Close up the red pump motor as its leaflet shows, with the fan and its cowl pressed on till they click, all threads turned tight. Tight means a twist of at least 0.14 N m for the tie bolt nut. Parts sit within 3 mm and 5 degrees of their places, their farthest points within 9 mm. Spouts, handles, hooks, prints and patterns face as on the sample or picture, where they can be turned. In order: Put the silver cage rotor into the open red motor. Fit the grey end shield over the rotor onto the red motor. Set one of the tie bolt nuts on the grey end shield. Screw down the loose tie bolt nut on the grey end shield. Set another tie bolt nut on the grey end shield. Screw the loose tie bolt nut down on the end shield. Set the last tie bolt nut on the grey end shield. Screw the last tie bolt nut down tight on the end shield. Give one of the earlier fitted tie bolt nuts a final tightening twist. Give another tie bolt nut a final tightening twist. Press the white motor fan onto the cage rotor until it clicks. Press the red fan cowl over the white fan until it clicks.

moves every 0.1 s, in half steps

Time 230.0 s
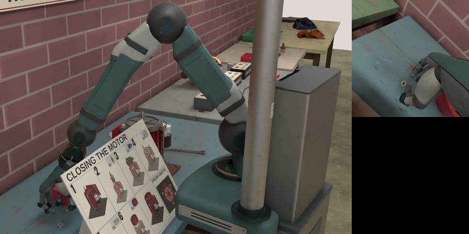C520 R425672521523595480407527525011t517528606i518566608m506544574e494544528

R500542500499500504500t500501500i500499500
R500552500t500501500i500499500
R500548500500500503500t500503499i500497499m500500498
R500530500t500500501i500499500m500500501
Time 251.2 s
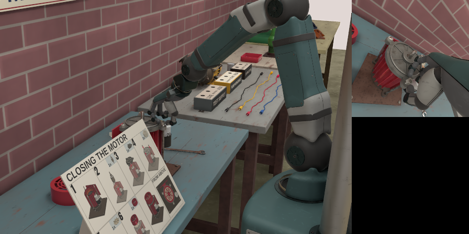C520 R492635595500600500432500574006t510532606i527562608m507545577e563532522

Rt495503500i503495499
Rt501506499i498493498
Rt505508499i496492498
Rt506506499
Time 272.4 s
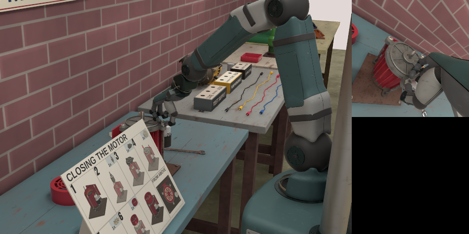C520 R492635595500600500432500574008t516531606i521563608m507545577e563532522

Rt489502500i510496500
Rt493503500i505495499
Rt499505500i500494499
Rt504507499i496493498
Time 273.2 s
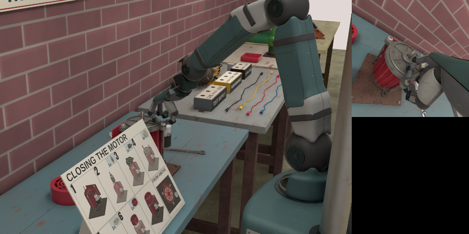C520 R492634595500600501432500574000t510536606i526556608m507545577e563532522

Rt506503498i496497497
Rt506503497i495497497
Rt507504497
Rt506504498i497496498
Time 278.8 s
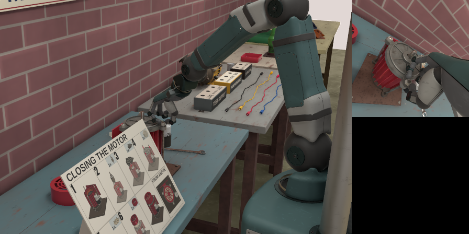C520 R492635595500600501432500574000t509537605i527556607m507545577e563532522

Rt505503499i497496498
Ri497496498
Rt506502498i496496497
Rt507503498i496496497
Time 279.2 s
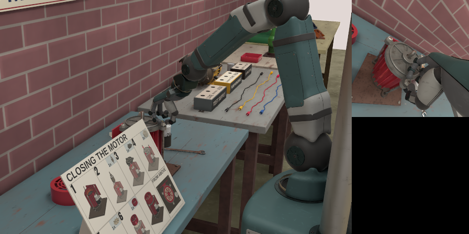C520 R492634595500600501432500574000t511536606i524557608m507545577e563532522

Rt507503498i496496497
Rt507504498i497496497
hold
Rt505504498i499496498
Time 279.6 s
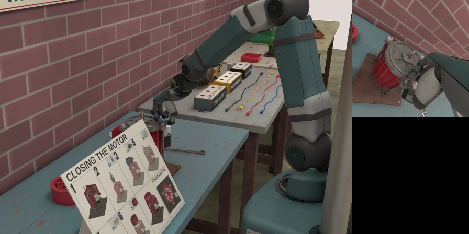C520 R492635595500600500432500574002t517535606i519558608m507545577e563532522

Rt502498500i499502500
Rt502497500i499505500
Rt501496500i499505500
Rt497497500i502504500
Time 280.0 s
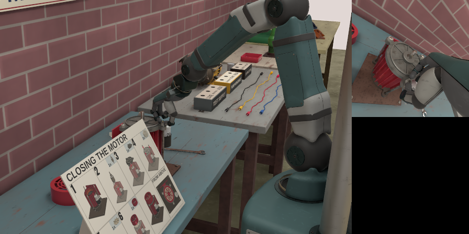C520 R492635595500600500432500574007t519531606i518563608m507545577e563532522

Rt492499501i507500500
Rt489502501i510497500
Rt490503500i508496500
Rt495504499i503495499
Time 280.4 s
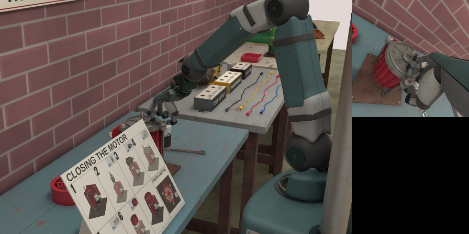C520 R492635595500600500432500574004t507533606i528560608m507545577e563532522

Rt501506499i498494499
Rt505507499i496493498
Rt506505499
Ri497496498
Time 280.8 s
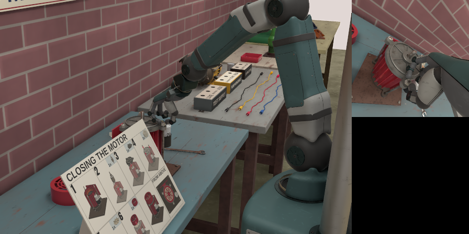C520 R492635595500600501432500574000t509537606i526556608m507545577e563532522

Rt505503499
Rt505503498i496496497
Rt506503498i496496497
Rt507503498i496496497
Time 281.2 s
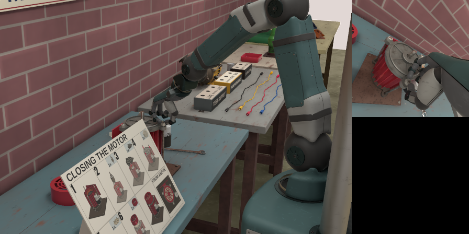C520 R492635595500600500432500574001t512535606i523558608m507545577e563532522

Rt507503497i496496497
Rt506504497
Rt505504498
Rt502498501i499501500
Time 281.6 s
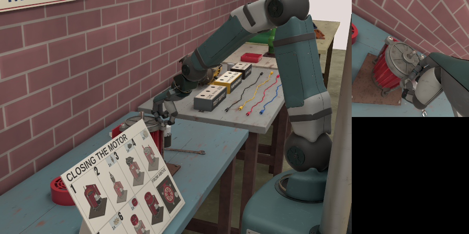C520 R492635595500600500432500574002t518535606i519558608m507545577e563532522

Rt502497500i499504500
Rt501496500i499506500
Rt499497500i501504500
Rt494499500i505501500
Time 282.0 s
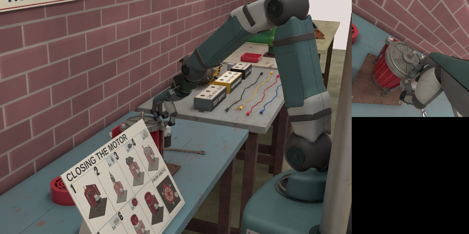C520 R492635595500600500432500574008t518531606i519563608m507545577e563532522

Rt490501500i509498500
Rt489502501i510496500
Rt494503500i506495499
Rt499505500i500494499
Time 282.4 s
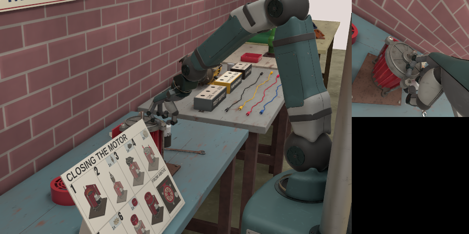C520 R492635595500600500432500574004t507533606i529559608m507545577e563532522

Rt504507498i496493498
Rt505507498i495493498
Rt505504499i497496498
Ri497496498
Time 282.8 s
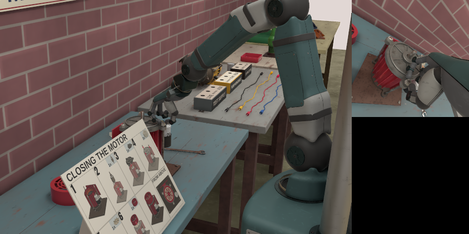C520 R492635595500600501432500574000t510537606i526556608m507545577e563532522

Rt505503499i496496498
Rt506503498
Rt507503498i496496497
Ri496496497
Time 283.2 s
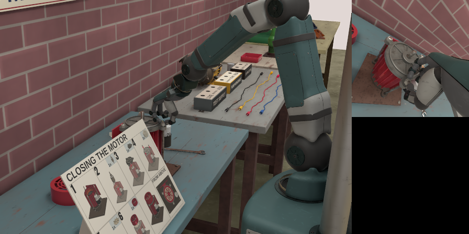C520 R492635596500600500432500574001t514535607i522558609m507545577e563532522

Rt506504497
Rt505504497
hold
Rt502498500i499503499
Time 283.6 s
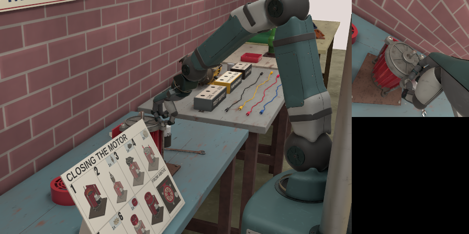C520 R492635595500600500432500574002t518535605i519558608m507545577e563532522

Rt502496500i499506499
Rt501496501
Rt496498500i503503500
Rt491500500i507499500
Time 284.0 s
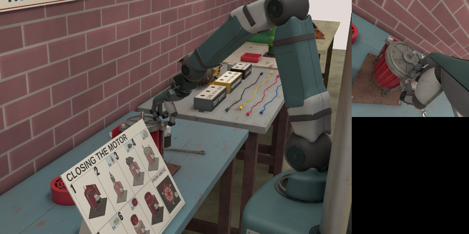C520 R492635595500600500432500574008t517531606i520564607m507545577e563532522

Rt489502500i510496500
Rt491503500i507495500
Rt497504500i503495500
Rt502506499i498494499
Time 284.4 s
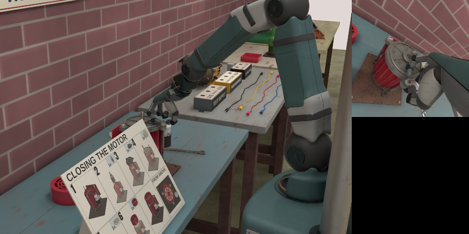C520 R492635595500600500432500574003t507534606i528559608m507545577e563532522

Rt505507499i496493498
Rt505505499i496495498
hold
Rt505503499i496496498
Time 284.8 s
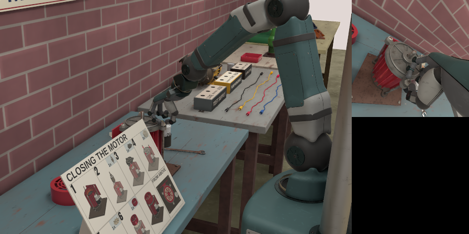C520 R492634595500600501432500574000t510537606i526557608m507545577e563532522

Rt506502498
Rt507503498i496496497
Rt507503498i496496497
Rt506504497i496496497
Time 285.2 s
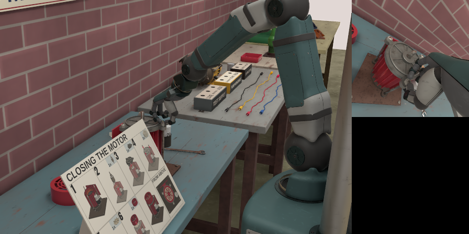C520 R492635596500600500432500574001t515535606i521558608m507545577e563532522

Rt505504497
Rt505504498i499496498
Rt502498501i499501500
Rt502497500i499505500
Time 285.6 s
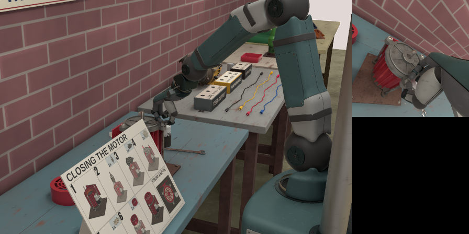C520 R492635595500600500432500574003t518534606i518559608m507545577e563532522

Rt501496500i499506500
Rt498497500i501504500
Rt493499500i506501500
Rt490501501i510498500
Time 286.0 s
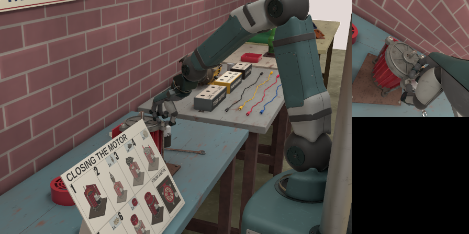C520 R492635595500600500432500574008t516531606i520563608m507545577e563532522

Rt489503500i509496499
Rt494503500i504495499
Rt500505499i499494499
Rt505507499i496492499
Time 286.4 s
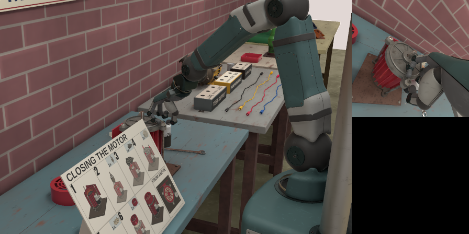C520 R492635595500600500432500574001t508535606i527557607m507545577e563532522

Rt506506499i496494499
hold
Rt505503499
Rt505503498i496496497
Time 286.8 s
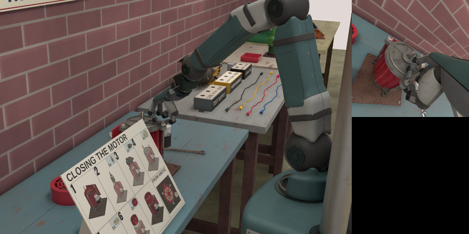C520 R492634595500600501432500574000t510536606i526556609m507545577e563532522

Rt506503498
Rt507503498i496496497
Rt507504498i497496497
Rt506504497i497496497
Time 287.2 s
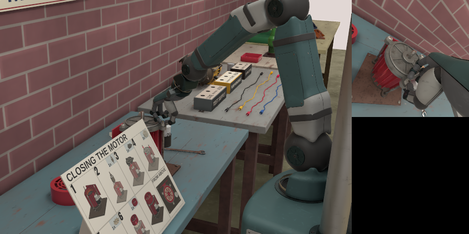C520 R492635596500600500432500574001t515535606i521558609m507545577e563532522

Rt505504497
Rt503498500i498501500
Ri499503499
Rt502496501i499506500
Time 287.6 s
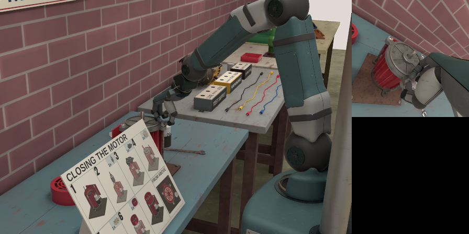C520 R492635595500600500432500574003t519533606i518559608m507545577e563532522

Rt499497500i500505500
Rt495498500i504502500
Rt490501500i508499500
Rt489502500i510496500
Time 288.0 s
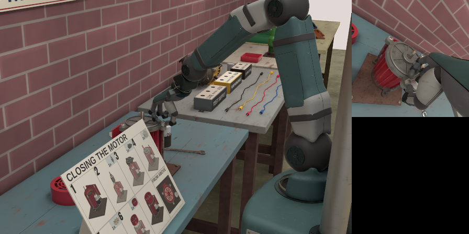C520 R492635595500600500432500574007t512531606i524563608m507545577e563532522

Rt492503500i507495500
Rt498504499i502494499
Rt503507499i497493498
Rt505508499i495493498
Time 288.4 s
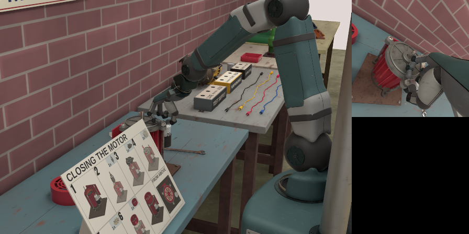C520 R492635595500600501432500574000t509537605i527556607m507545577e563532522

Rt505505499
Rt505503499i497496498
Ri497496497
Rt506502498i496497497
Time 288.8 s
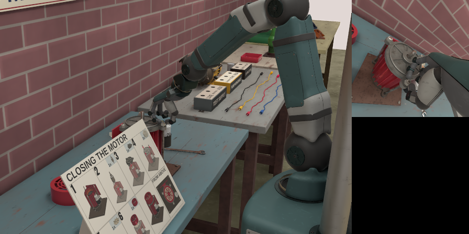C520 R492634595500600501432500574000t510536606i525557608m507545577e563532522

Rt507502498i496497497
Rt507503498i495496497
Rt506504498
Rt506504498
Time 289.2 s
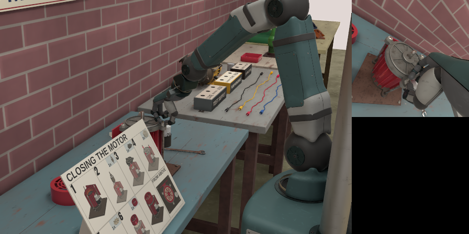C520 R492635595500600500432500574001t516535606i519558608m507545577e563532523

Ri500496498
Rt502498500i499502500
Rt502497500i499505500
Rt501496500i499505500
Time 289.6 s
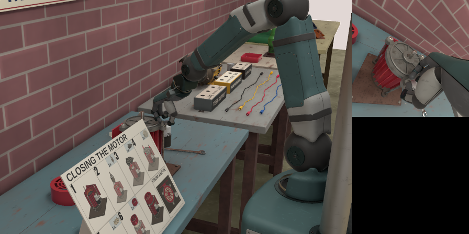C520 R492635595500600500432500574005t519533606i518561608m507545577e563532522

Rt497497500i502504500
Rt492499501i507500500
Rt489501501i510498500
Rt490502500i509496500
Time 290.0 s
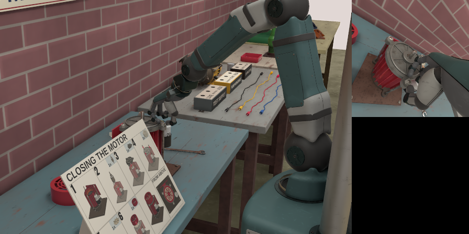C520 R492635595500600500432500574007t512531606i525562608m507545577e563532522

Rt496504499i504495499
Rt501506499i498493499
Rt505508499i495492498
Rt505505499
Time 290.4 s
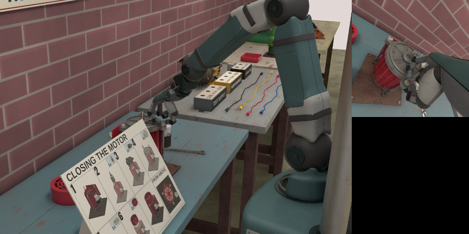C520 R492635595500600501432500574000t509537606i526556608m507545577e563532522

Ri497496498
Rt505503499
Rt505503498i496497497
Rt507503498i496497497
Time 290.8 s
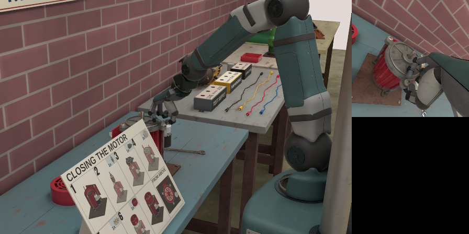C520 R492635595500600500432500574000t511536606i524557608m507545577e563532522

Rt507503498i495496497
Rt507503498i496496497
Rt506504498
hold
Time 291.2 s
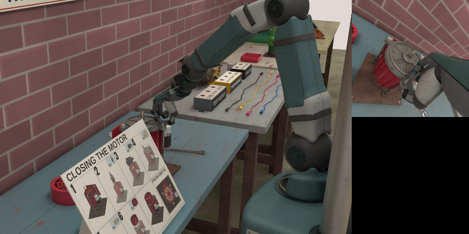C520 R492635595500600500432500574002t517535606i519558608m507545577e563532522

Rt502498500i499501500
Rt502497500i499504500
Rt502496500i499506500
Rt499497500i501504500
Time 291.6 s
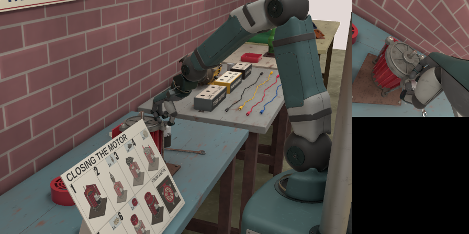C520 R492635595500600500432500574006t519532606i518562608m507545577e563532522

Rt494499500i505501500
Rt490501500i509498500
Rt489502501i510496500
Rt493503500i505496499
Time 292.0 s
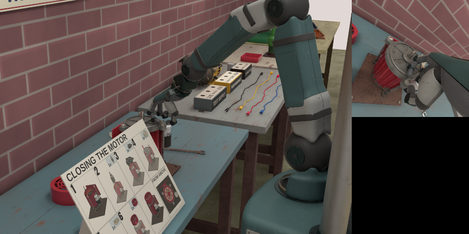C520 R492635595500600500432500574005t508532606i528561608m507545577e563532522

Rt499505500i500494499
Rt504507498i496493498
Rt505507498i496493498
Rt505504499
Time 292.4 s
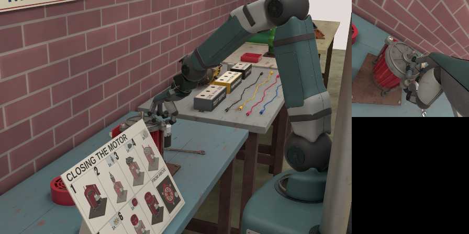C520 R492635595500600501432500574000t509537606i527556608m507545577e563532522

Rt505503499i497496498
Ri496496498
Rt506503498i496497497
Rt506503498i495497498
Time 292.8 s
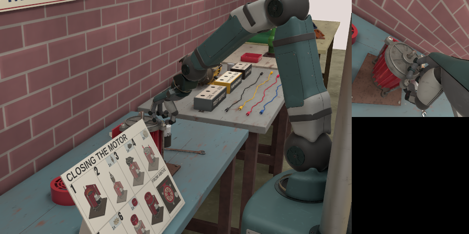C520 R492634595500600500432500574001t512535606i524558608m507545577e563532522

Rt507503497i496496497
Rt506504497i496496497
Rt505504498
Rt504504498
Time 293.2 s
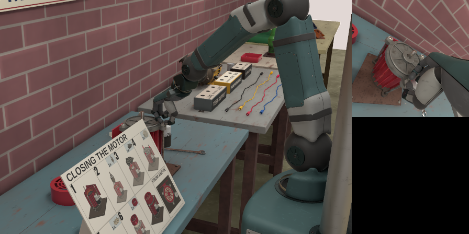C520 R492635595500600500432500574002t517535606i518558608m507545577e563532522

Rt502498500i499502500
Rt502496500i499505500
Rt500496500
Rt496498500i503503500
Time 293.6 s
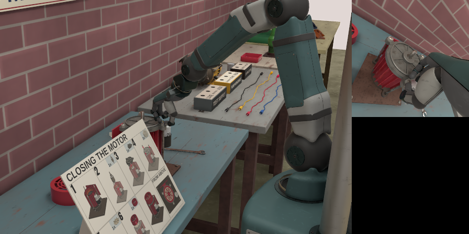C520 R492635595500600500432500574007t519532605i518562608m507545577e563532522

Rt491500501i508500500
Rt489502501i511497500
Rt491502500i507496500
Rt497504499i502495499
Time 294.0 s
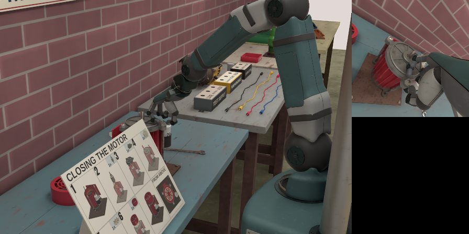C520 R492635595500600500432500574004t507533606i528560608m507545577e563532522

Rt502506499i497493499
Rt505508499i496492498
Rt505505499
Ri497496498
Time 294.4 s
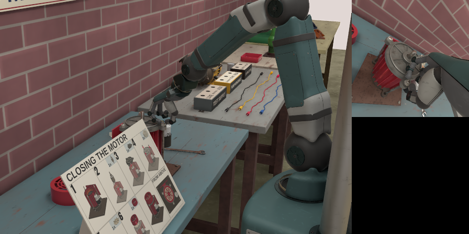C520 R492634595500600501432500574000t509537606i527556608m507545577e563532522

Rt505502498i496497497
Rt506502498i496497497
Rt507503498i496497497
Rt507503498i496496497
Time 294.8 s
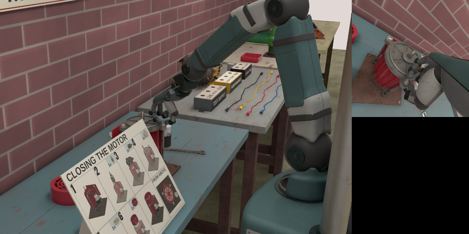C520 R492635596500600500432500574001t513535606i522558608m507545577e563532522

Rt506504498i496496498
Rt505504498
Rt504504498
Rt502498500i499501499
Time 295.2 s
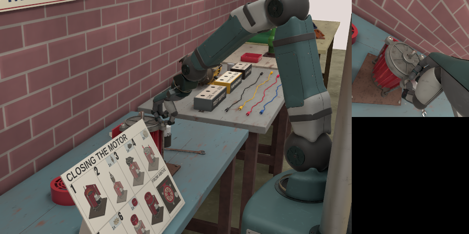C520 R492635595500600500432500574002t517535606i519558608m507545577e563532522

Rt502497500i499505500
Rt501496500i499506500
Rt498497500i501504500
Rt493499500i506501500
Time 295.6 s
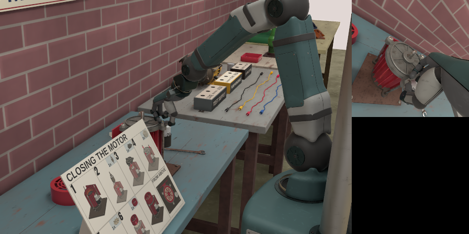C520 R492635595500600500432500574008t518531606i519563608m507545577e563532522

Rt490501500i510498500
Rt490502501i510496500
Rt495503500i505495499
Rt500505500i499494499
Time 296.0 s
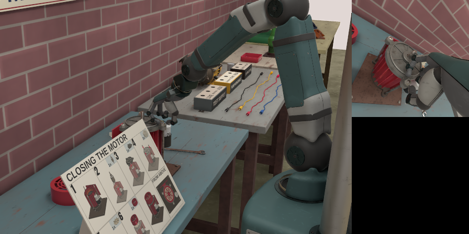C520 R492635595500600500432500574003t507533606i529559608m507545577e563532522

Rt504508498i495492498
Rt505506499
hold
Rt505503499i497496498
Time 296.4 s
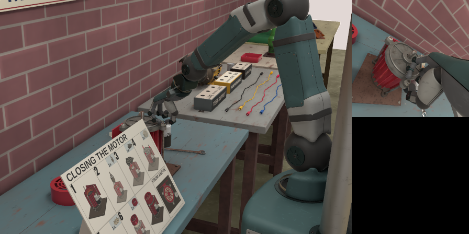C520 R492634595500600501432500574000t509537606i526556608m507545577e563532522

R500502500t505503498i496496497
Rt506503498i496497497
Rt507503497i496496497
Rt507504497i496496497
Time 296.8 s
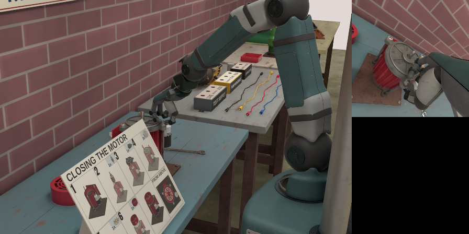C520 R492635596500600500432500574001t514535606i522558608m507545577e563532523

Rt506504498
Rt505504498i498496498
Rt503498500i499501500
Ri499503500
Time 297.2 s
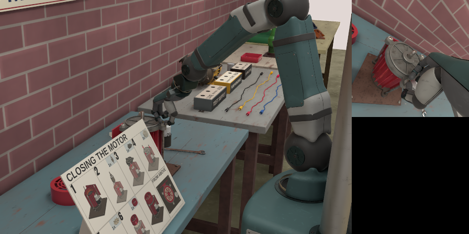C520 R492635595500600500432500574003t519534606i518558608m507545577e563532522

Rt501496500i499506500
Rt499497500i500505500
Rt495498500i504502500
Rt490501500i508499500
